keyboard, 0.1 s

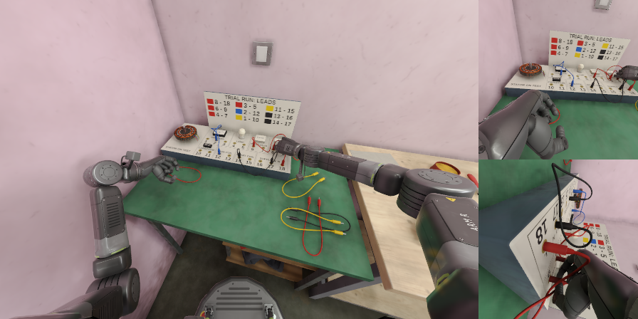R 229 534 615, 25 55 79, -94 -5 33, 0, tips 14 36 106, 18 56 109, 7 45 63, -10 43 56, -22 42 51. L -230 470 386, 66 75 3, 4 0 -100, 11, tips 17 -28 106, 18 -66 108, 6 -44 74, -10 -40 66, -22 -39 60. Base. Head 0 45. Camera 1459, 0 71 71, 100 0 0

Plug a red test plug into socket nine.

R> f3 s1
